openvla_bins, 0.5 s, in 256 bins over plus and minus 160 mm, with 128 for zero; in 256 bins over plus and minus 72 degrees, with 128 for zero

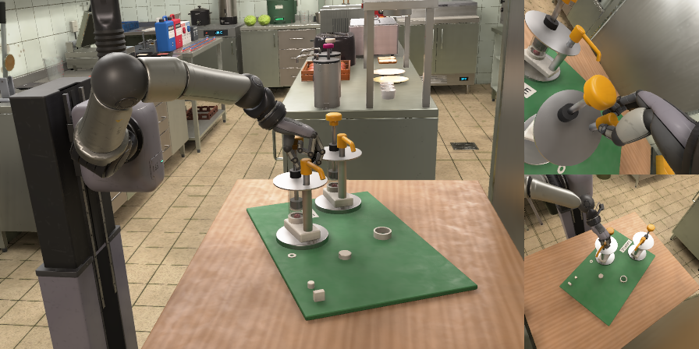R 90 -22 1199, 15 94 31, 99 -16 0, 14, tips 12 28 103, 20 52 105, 5 56 105, -8 36 47. Base. Camera 583, -5 -94 -34

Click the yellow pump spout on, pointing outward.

127 136 131 128 128 128 1 129 131 125 128 126 127 128 126 127 128 128 128 128 128 128
